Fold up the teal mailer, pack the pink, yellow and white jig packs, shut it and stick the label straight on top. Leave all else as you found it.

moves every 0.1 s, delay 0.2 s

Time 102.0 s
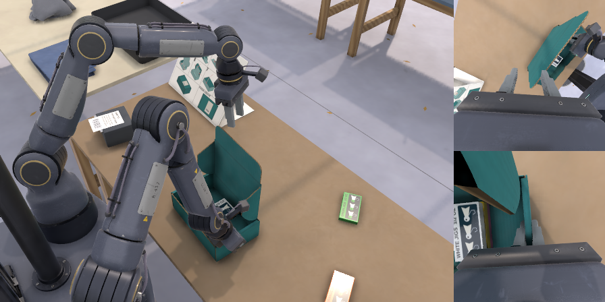C545 R511765424539588528558500418009e468638412 L510693473511599494450500413046e426622463

hold
hold
hold
hold
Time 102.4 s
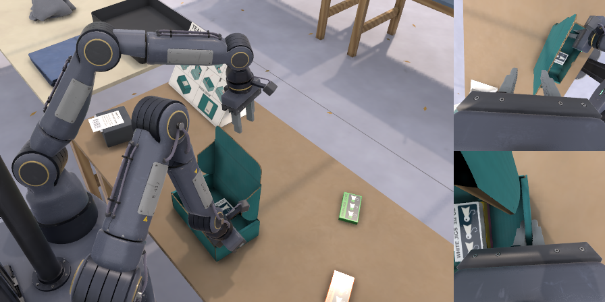C545 R511765424539588528558500418009e468638412 L514693470510600499438506421046e431624460

hold
L499500500
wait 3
L517503478505516501500
L531508459510530502500
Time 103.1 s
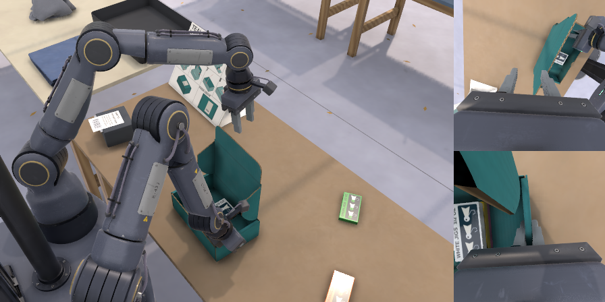C545 R511765424538588528558500418009e468638412 L514693470510600499439505421046e431624460

L523520461507525503500
L502527480501510504500
L484523489498501504500
L477513485497500504500
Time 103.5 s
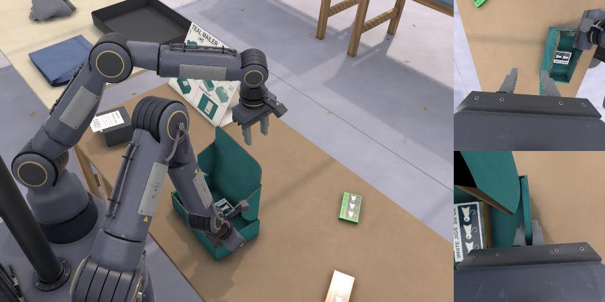C545 R511765424538588528558501418009e468638412 L522697458508600505419509442046e440629454

L476507482497500503500
L478508484497500503500
L480513485
L481518487
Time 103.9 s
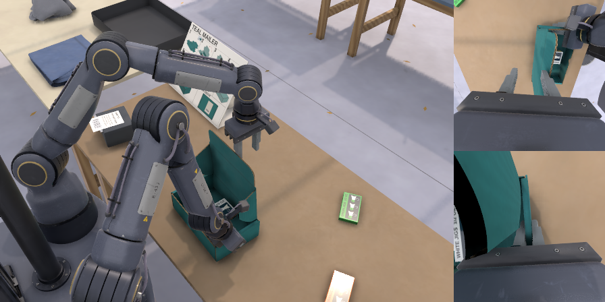C545 R511765424538588528558500418009e468638412 L514704453502600501418503443046e437627454

L485524489500500501500
L489529492
L492531495502500499500
L492530495503500497500
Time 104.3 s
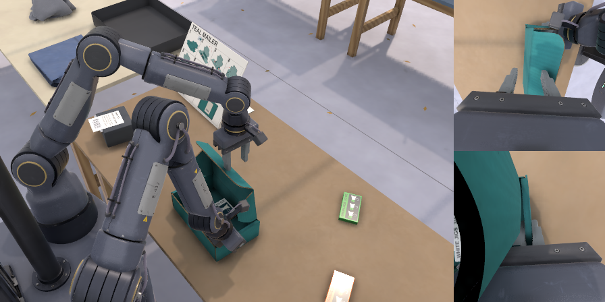C545 R511765424539588528558500418009e469638412 L507710448501600499418500442046e434624454

L494519496
L496509497
L499503500
hold
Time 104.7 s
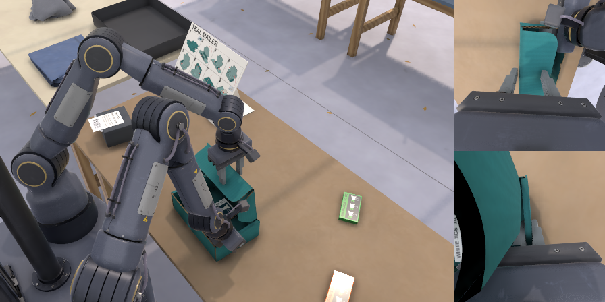C545 R511765424539588528558500418009e468638412 L504720446503600501418503443046e434624453

R500504499500500500521
R499503499
R499502499
hold
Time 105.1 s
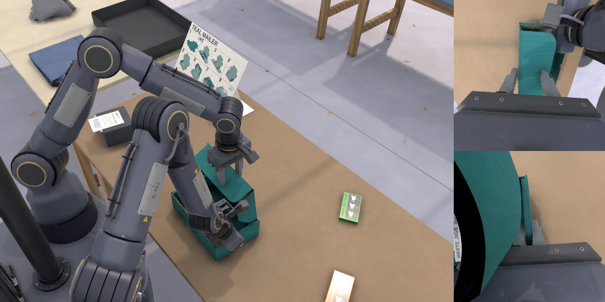C545 R511765424538588528558500418009e468638412 L504720446503600501418503443046e434624453

R499500499
hold
R497495498
R490476492500500501500
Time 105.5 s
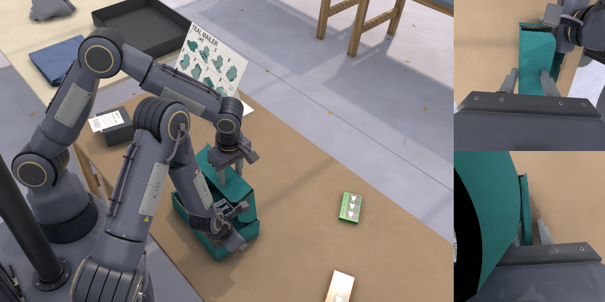C545 R511766424538588528558500418030e469639413 L504721446502600501418503443046e434624453

R484459485500500502500
R490461481501500507500
R501473480501499512500
R511481479501499515500
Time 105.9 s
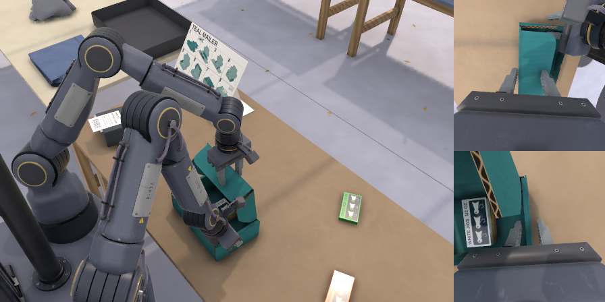C545 R507755420536589528558502419030e465630405 L504720445502600501418503443046e434624453

R513486483501498514500
R515492490502498513500
R516497496502498512500
R517499498502498512500e537520451
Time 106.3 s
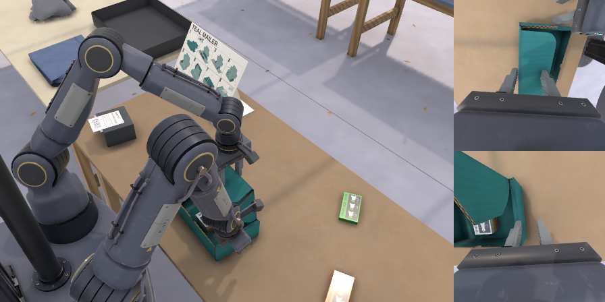C545 R511748412518594530558514420030e483620374 L504721446502600502418503443046e434624453

R516500499502498513500e531522462
R523505510504496518500e539536471
R534511523507494524500e551556479 L500501500
R537516532509493526500 L497503498503500496500
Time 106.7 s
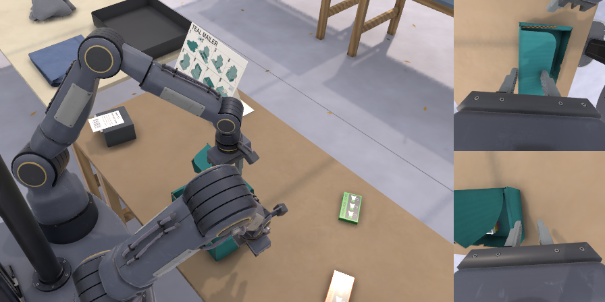C545 R518748412499595533556527422030e498627353 L504721446502600502418503443046e434624453

R534516536509493526500 L492505495506500491500
R515516540509493522500 L486507491508500489500
R492518547508494518500 L483510488508500488500
R473519552507494514500 L481513487508500488500
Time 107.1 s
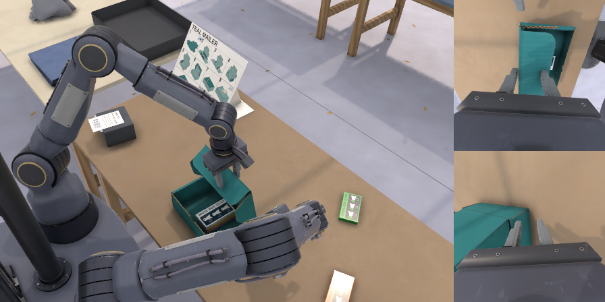C545 R533754425463583541549555432030e518652350 L502722444510599507419512443046e432622452

R465517552507495512500 L481516488508500488500
R470514536505497508500 L482519489509500488500
R478509513 L483522489509500488500e498498443
R490503497 L485523490509500488500
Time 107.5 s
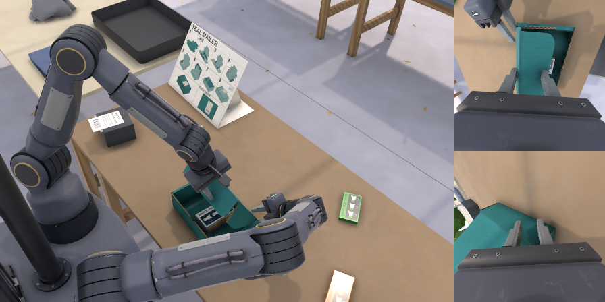C545 R522762446443569545540571443030e525673362 L495727439527595518423532446047e425616442

L487524492509500489500
R498500498 L491519495506500492500
L497509499503500496500
hold
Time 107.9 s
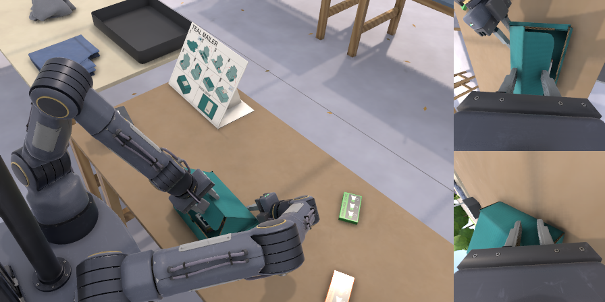C545 R519763446443568546540572444030e525676363 L489736435541586529429551451046e424618413

hold
L500500502
hold
hold
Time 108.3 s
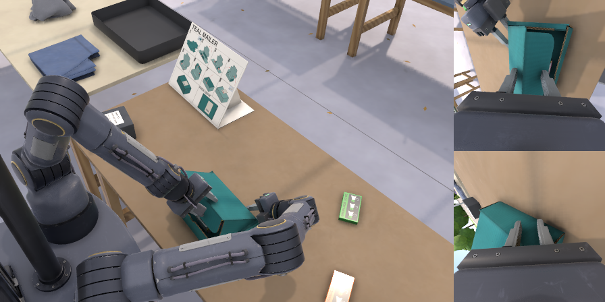C545 R519763447443568546540572444030e525676364 L489738434543585530430552451046e424621404

Le501504491
hold
Le500505489
hold
L500504500502500498500
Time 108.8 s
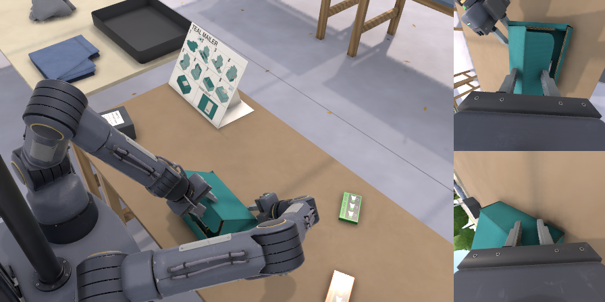C545 R519763446443568546540572444030e525676363 L489738435543585530430552451046e423622402

L497512498504500494500
L495519496506500492500
L494520497506500492500
L495519497502500497500
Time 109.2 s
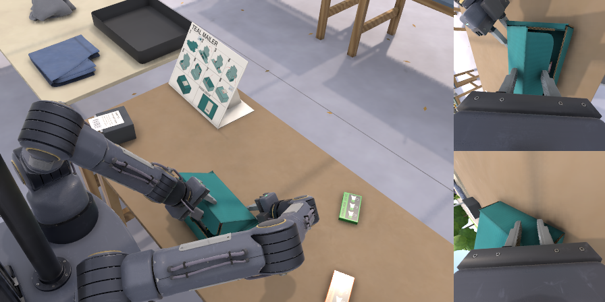C545 R519763447443568546540572444030e525676363 L488741434547582533433557453046e423626393

L494514497493500510500
L494511497486500520500
L495508498483500524500e536459619
L493507496483500524500e529481609
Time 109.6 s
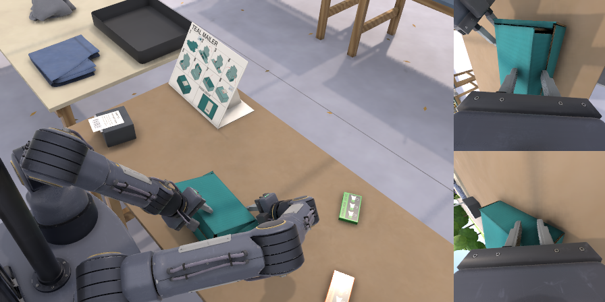C545 R518763446443568546540572444030e525676364 L485747432543585530430552451046e425634384

L493508495485500520500
R503495496499500499500 L495509496488501515500
R517483486495502494500 L496511497492501510500
R527471478491503489500 L498509499495500506500
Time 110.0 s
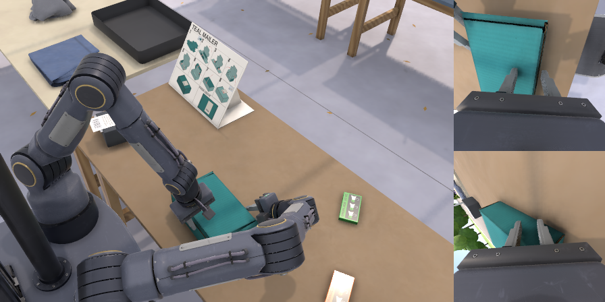C545 R519763446443568546540572443030e525676363 L483751431515598511420518443046e437624425

R521463475489504486500
R508462476488503485500 L499498500
R501460477488504484500 L499487500
R498466480490503486500 L499477500
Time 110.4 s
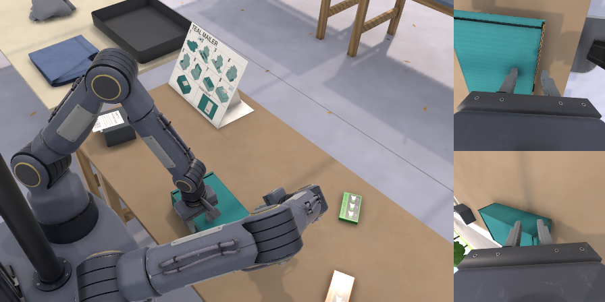C545 R527752438456581539547557433030e521661361 L483754430507600505418509443046e441627436

R498480488494502492500 L499473500
L499475501
R499500500499500500500 L500485501
hold
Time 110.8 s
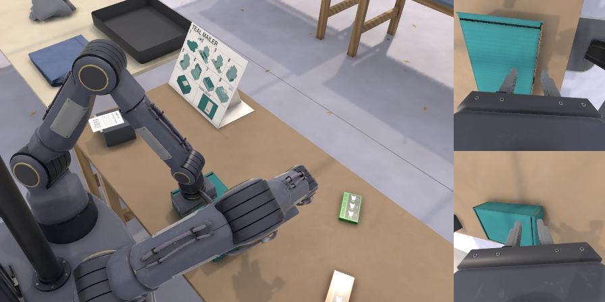C545 R527741431471591530552541425030e511641359 L482745430507600505419509443046e436623437

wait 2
R499499500
hold
R498499502 L498500501
hold
R498499501
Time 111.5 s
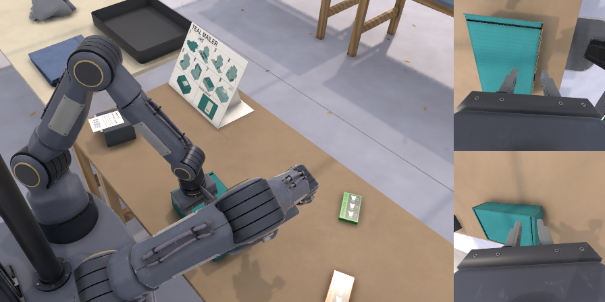C545 R527741431471591530552541425030e511641359 L483743430507600505419509443046e434621438

hold
hold
B499500500
B490500500
B474500501
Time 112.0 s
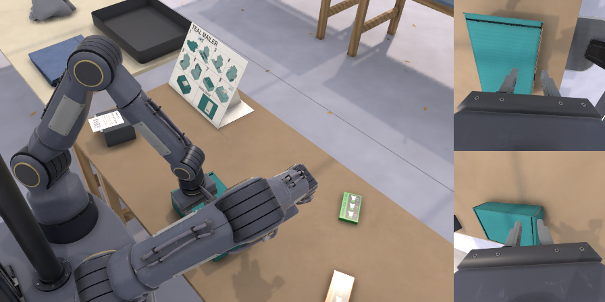C545 R527741431471591530552541425030e511641360 L483743431507600505419509443046e433621439

B458500501
B448500501
B447500501
B450500501
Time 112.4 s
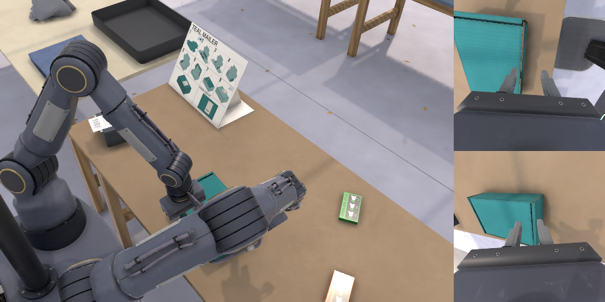C545 R516741424471591530553541426030e503641354 L472743424507600505419509443046e425621433

B460500501
L500500501 B475500501
hold
hold
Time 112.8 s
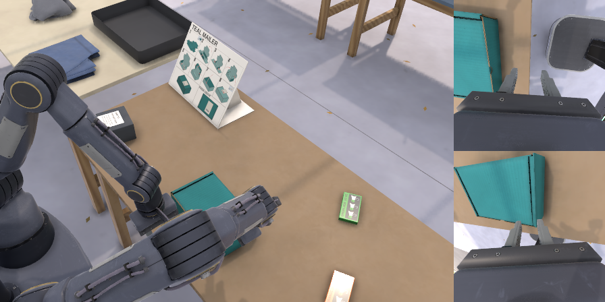C545 R501740414471591530553541426030e487641343 L456743413507600505419509442046e409621422

hold
hold
hold
hold
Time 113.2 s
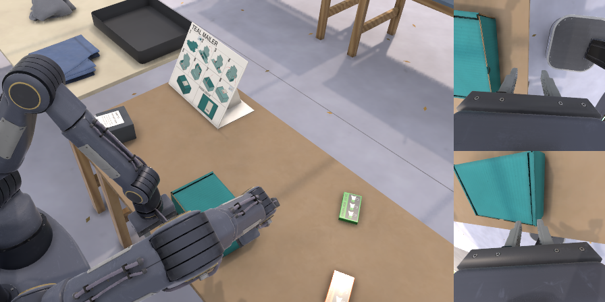C545 R501741414471591529553541426030e485641342 L457743413507600505419508442046e407621421

hold
hold
R505493514491500492505 L481498523503501496497
R511486527483501483510 L464497546505501492496
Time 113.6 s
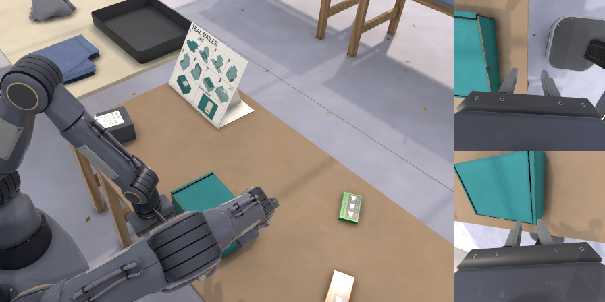C545 R500741414471591530553541426030e485641342 L456743413507600505419509442046e407621421

R512480537479501479500 L454496558506502489500
R513481533480502480500 L455496557506502490500
R510487520487501486500 L457495555507502490500
R504494508 L457496555507501490496
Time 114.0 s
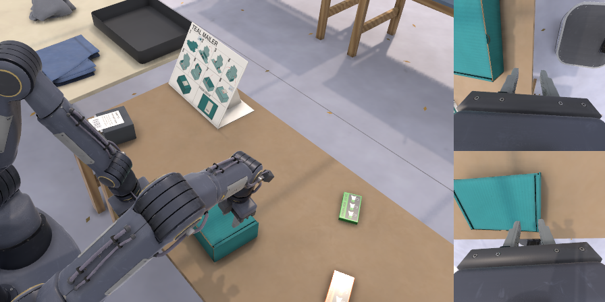C545 R505735425491599508558512419040e478637358 L442742431519598511419522445042e398615424

L455495555507501490500
L456495555507501490500
L456495556507502491500e491501527
L455495558507502490495e484503541
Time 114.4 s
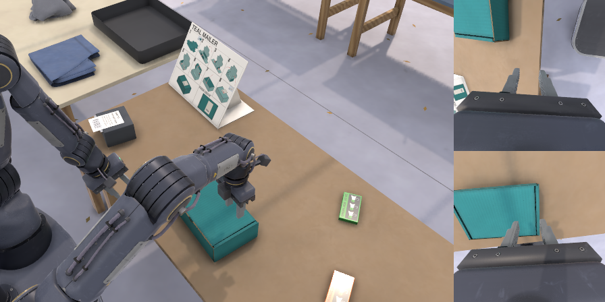C545 R507733428500600500557500418040e473638368 L425740454533593518422538449038e388612425

L455495558507501490500e478506548
L456495557507501490500e478509546
L456494557507501490500e482513544
L456495556507501490497e489518542
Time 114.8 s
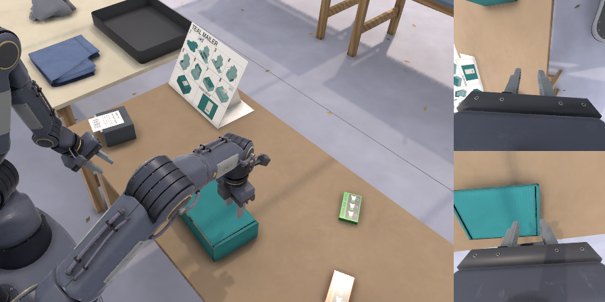C545 R507733429500600500558500418040e473638368 L407739478547585525428553455033e382613440

L456495555507501491500e493522543
L454495556507502490497e493527546
L454494555507502490500e491531547
L454495555506501490500e486535545
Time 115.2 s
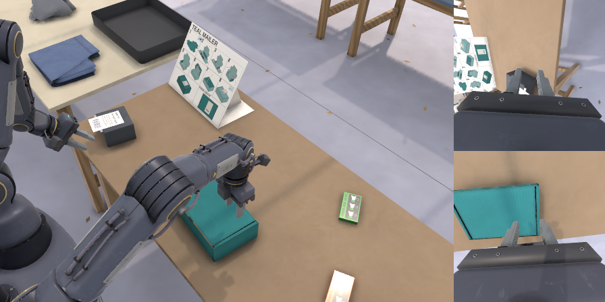C545 R507733428500600500558500418040e473638368 L389737501558575532435566462027e376619458

L456494554506501490500e481536542
L458494552506501490500e478537538
L472495533505501493500
L490498511502500497497
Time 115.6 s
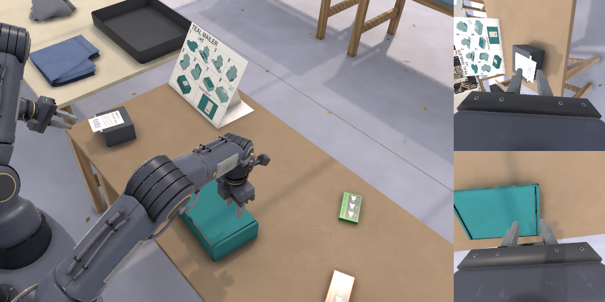C545 R507733429500600500558500418040e473638368 L370735525569563536445578470027e370633477

L500498499501499500497
L501498498501499500497
L500499499501500500497
R499499499 L500500499500500500500
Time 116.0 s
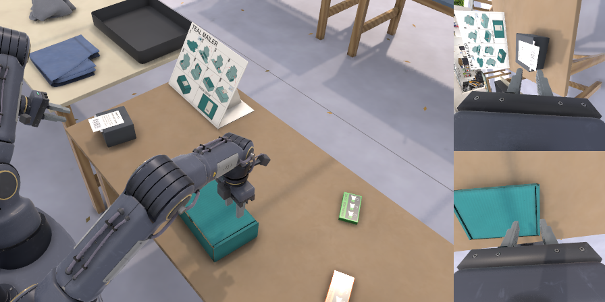C545 R507733428500600500558500418040e473637368 L366734530572559537448581473027e366639483

hold
hold
hold
hold
hold
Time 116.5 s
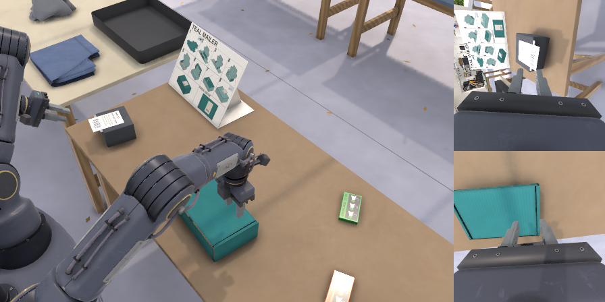C545 R507733429500600500558500418040e473637368 L366734530572559537448581473024e366639483

R500500497 L501498498
hold
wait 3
R502499496 L506514503504501492500
R505499493500501500500 L512528507508501484500
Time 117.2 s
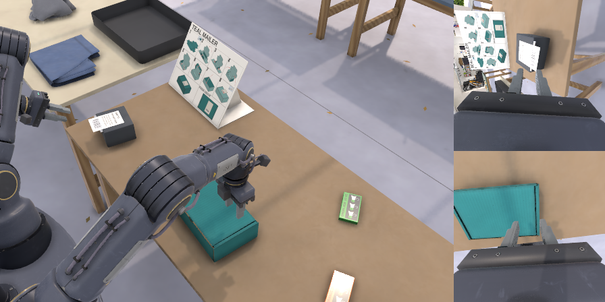C545 R507733428500600500558500418040e473637368 L366734530572559537448581473024e366639482

R506499493 L513536510510500480500
R506498493 L514535511510500481500
R506499492 L521527512508500486500
R506499492 L528518514505500491500
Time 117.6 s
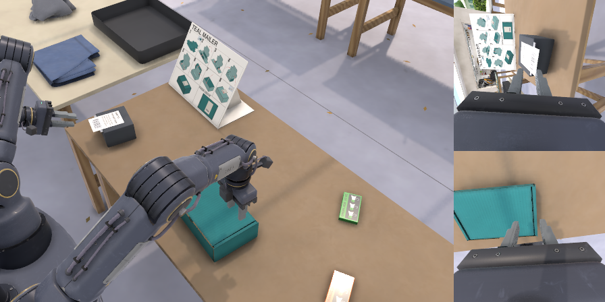C545 R508733426500600500557500418040e473637367 L370744533581541541463591481024e361653492

R504499494 L525508511
L516503507501500499476
L507500503
L503499500
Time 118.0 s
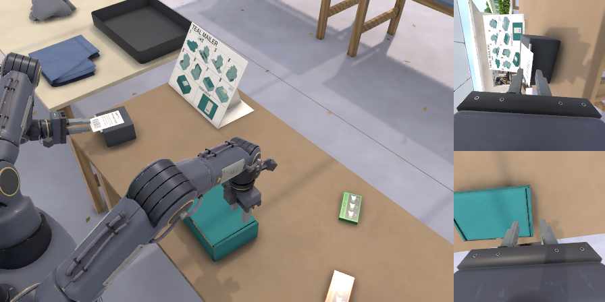C545 R511733424500600500557500418040e474637365 L380752538587526543477597488024e360667497

L501499499
hold
L500499499
hold
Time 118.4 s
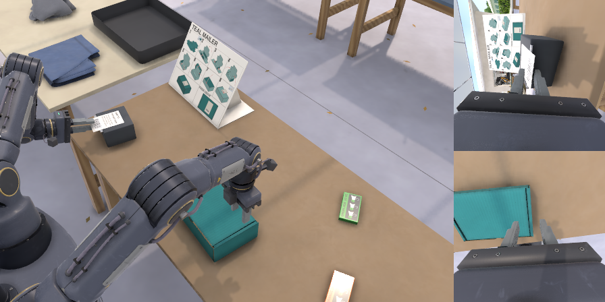C545 R511733424500600500557500418040e474637365 L382753540586526543477597488011e361667497

hold
hold
L494500496
L489496493
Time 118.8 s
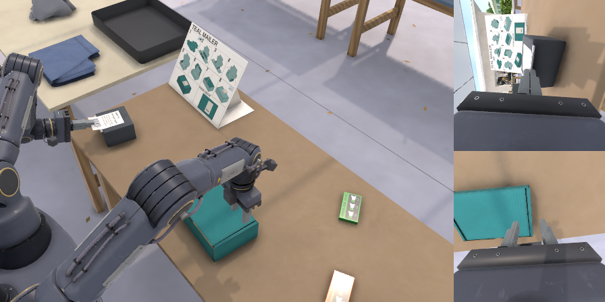C545 R511733424500600500557500418040e474637365 L382752540587524543478597489000e361667497

L481490489
L477483487
L479481488
L482481486e496487495
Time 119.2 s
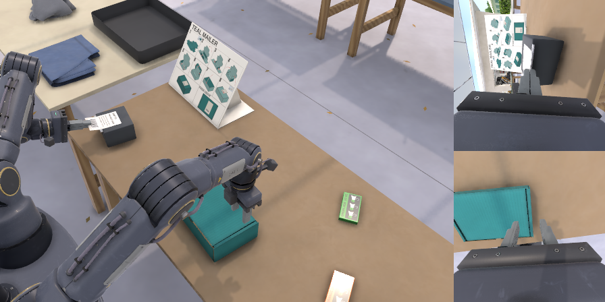C545 R511733424500600500557500418040e474637365 L378750538586526543477597488000e359665496

L491475473500499500500
L505470460500498500500
L528475455500498500500
L548488458499499501500
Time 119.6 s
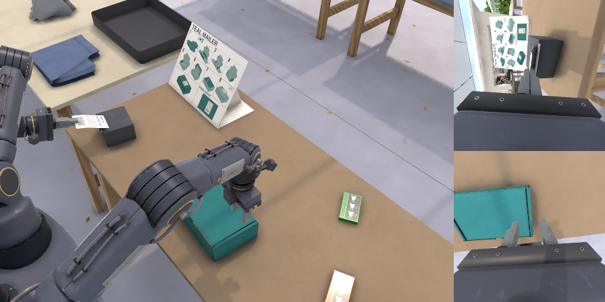C545 R511733424500600500557500418040e474637365 L371742531586526544477596488000e357658494

L559496462498499502500
L559497463498499504500e532478483
L560496461497499505500e534478480
L559496462497499505500
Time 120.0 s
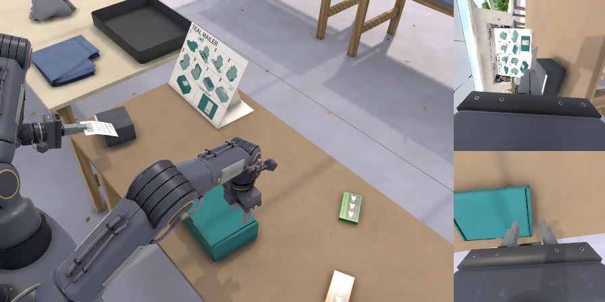C545 R511733424500600500557500418040e474637365 L388736514584528546476596486000e365646487

L560496461496499505500
L559497462497498505500
L559497461497498504500
L558497462498498503500
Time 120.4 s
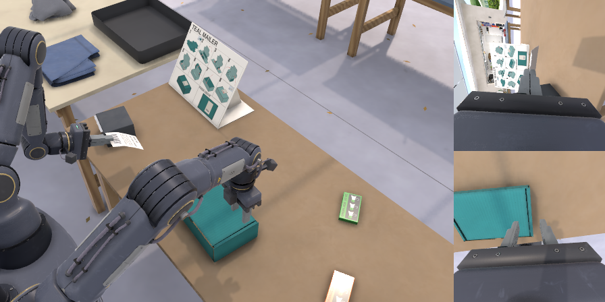C545 R511733424500600500557500418040e474637365 L412735499581536546469593481000e378637478

L557497462
L557497460501499498500
L554498458503498496500
L552499455503498496500
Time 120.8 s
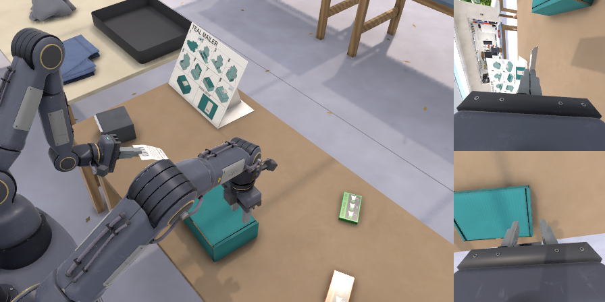C545 R511733424500600500557500418040e474637365 L437734483578541547465591478000e394632466

L549500452503498496500
L547500450503498496500
L547501448503498496500
L546500449503498496500e530516460
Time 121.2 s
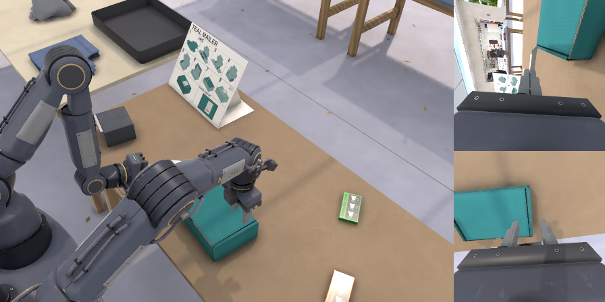C545 R511733424500600500557500418040e474637365 L459733465579535550471594481000e413636452

L546501449503498496500e526517461
L541501453503498496500e522517464
L526500469
L509499488
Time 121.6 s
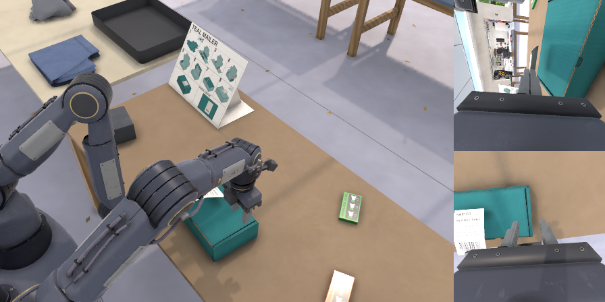C545 R511733424500600500557500418040e474637365 L479734443579528554477596484000e426643435

L500499500
hold
L498501501
L497510501
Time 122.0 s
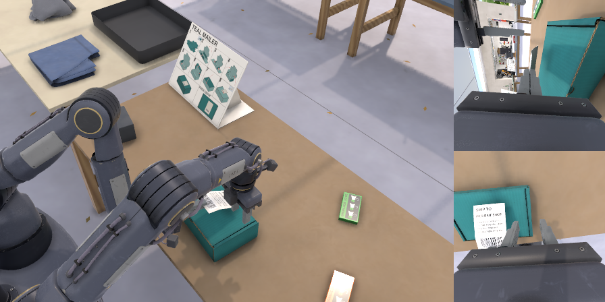C545 R511733424500600500557500418040e474637365 L486734435579526555479597485000e430646428

R498501503 L495520501500501500500
R494508519 L496523501
R489515536 L497521501
R485520546 L497519500
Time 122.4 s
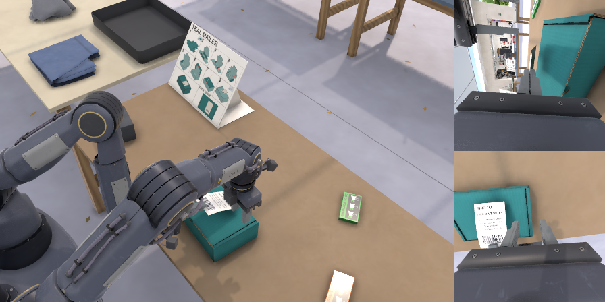C545 R511733424500600500557500418040e474637365 L485739436580526555479597486000e432649428

R485521543 L497516498
R486529535500501500500 L496514497
R488536527 L496511498
R493528514 L498505499e502507503
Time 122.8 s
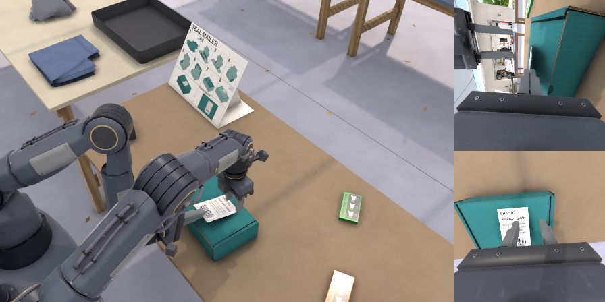C545 R506741441500600500557500418040e473647379 L485747436580526554479597486000e436657427

R497515505
R499507500
R500506499 L499499500500500500514
L499498499
